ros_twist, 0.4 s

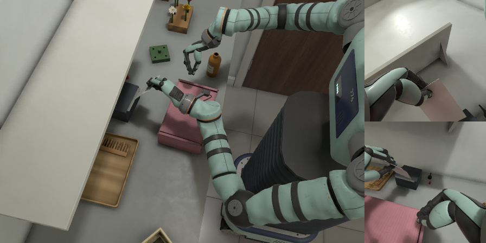R 505 -140 157, -9 54 -84, 92 -28 -27, 0, tips 12 33 104, 18 40 105, 4 40 104. L 609 -32 188, 80 -30 -52, -53 4 -85, 0, tips 13 -40 102, 18 -45 105, 6 -48 104. Base. Camera 443 496 982, 5 -47 -88, -98 -21 5

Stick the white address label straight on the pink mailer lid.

right_twist: {linear: {x: -0.001, y: 0.004, z: 0.001}, angular: {x: 0.00, y: 0.00, z: 0.00}}
right_gripper: {position: 0.000}
right_thumb: {thumb_x: 0.000, thumb_y: 0.000, thumb_z: 0.000}
right_index: {index_x: 0.000, index_y: 0.000, index_z: 0.000}
right_middle: {middle_x: 0.000, middle_y: 0.000, middle_z: 0.000}
left_twist: {linear: {x: -0.238, y: -0.008, z: -0.011}, angular: {x: -0.18, y: -0.19, z: 0.17}}
left_gripper: {position: 0.000}
left_thumb: {thumb_x: 0.000, thumb_y: 0.000, thumb_z: 0.000}
left_index: {index_x: 0.000, index_y: 0.000, index_z: 0.000}
left_middle: {middle_x: 0.000, middle_y: 0.000, middle_z: 0.000}
cmd_vel: {linear: {x: 0.000, y: 0.000}, angular: {z: 0.000}}
